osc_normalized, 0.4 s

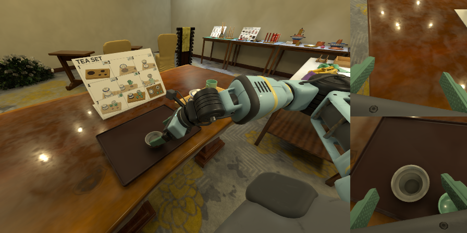R 533 -181 840, 56 44 -70, 61 -79 0, 100. L 557 349 936, 79 -13 -60, -20 -98 -4, 105. Base. Head -33 38. Camera 233 -47 1163, 66 -43 -61, -55 -84 0

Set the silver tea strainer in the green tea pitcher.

[0.121, 0.090, -0.224, -0.011, 0.010, -0.013, -0.82, 0.000, 0.000, 0.000, 0.000, 0.000, 0.000, -0.90, 0.000, 0.000, 0.000, 0.000, 0.000]
